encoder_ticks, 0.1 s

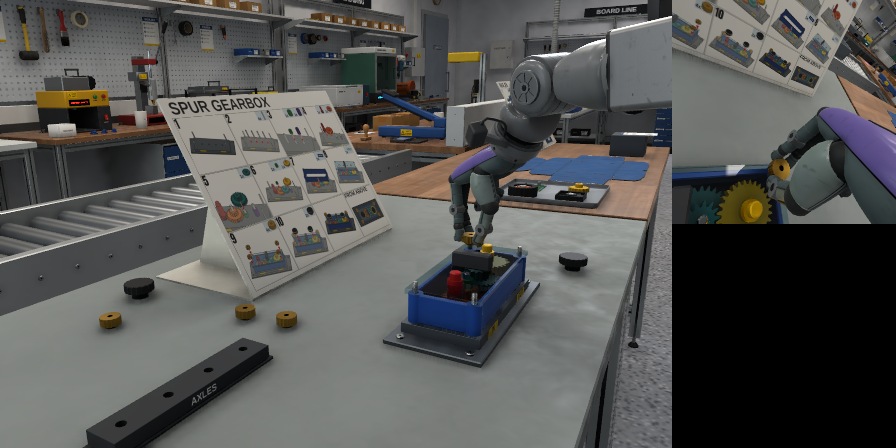R joints 10 83 53 -4 -47 7, 682 -98 924, -1 1 -100, 97 -26 -1, 16, tips 15 32 122, 25 62 123, 5 63 122, -8 28 65, -17 31 57. Torso joints 692. Base. Camera 206 507 1137, 77 -59 -25, -62 -79 -2
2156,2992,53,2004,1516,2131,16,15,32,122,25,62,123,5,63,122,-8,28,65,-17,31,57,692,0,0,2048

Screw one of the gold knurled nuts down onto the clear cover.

2094,2993,64,1752,1417,2582,1,16,46,117,22,53,121,5,56,120,-9,28,63,-17,31,57,692,0,0,2048
